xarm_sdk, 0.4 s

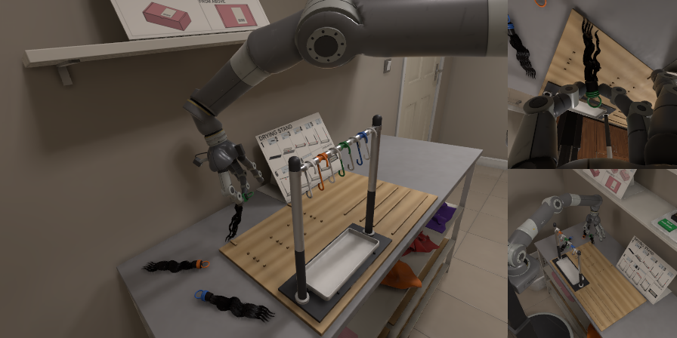R 731 -16 191, -26 -5 -96, 20 -98 0, 18, tips 0 -22 176, 30 99 174, 0 19 178, -30 98 175. Base. Camera 314 541 588, 49 -76 -42, -86 -49 -12
arm.set_servo_cartesian([731.2, -16.3, 191.5, -180.0, 15.4, 11.3])
arm.set_gripper_position(98)
arm.move_thumb(0.0, -21.8, 175.6)
arm.move_index(30.3, 99.0, 174.4)
arm.move_middle(0.0, 19.0, 177.6)
arm.move_ring(-30.3, 97.8, 175.0)
base.move(0.0, 0.0, 0.0)

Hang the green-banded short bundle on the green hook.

arm.set_servo_cartesian([632.4, -50.8, 228.6, -190.3, 33.0, -3.7])
arm.set_gripper_position(14)
arm.move_thumb(0.0, -14.7, 172.9)
arm.move_index(30.3, 94.4, 176.7)
arm.move_middle(0.0, 8.0, 173.7)
arm.move_ring(-30.3, 94.7, 176.6)
base.move(-0.1, 0.1, 0.0)
